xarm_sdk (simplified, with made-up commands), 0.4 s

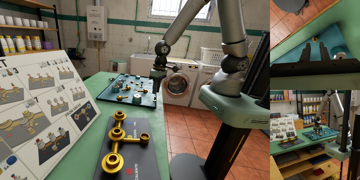R 427 10 940, 0 0 -100, 62 78 0, 24. Base. Camera 578 654 1210, -5 -92 -39, -100 2 8
arm.set_servo_cartesian([427.5, 10.0, 939.8, -180.0, -0.1, 141.4])
arm.set_gripper_position(183)
base.move(0.0, 0.0, 0.0)

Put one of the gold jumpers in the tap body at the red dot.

arm.set_servo_cartesian([427.1, 9.7, 928.4, -179.8, 0.0, 141.4])
base.move(-0.2, 0.0, 0.0)
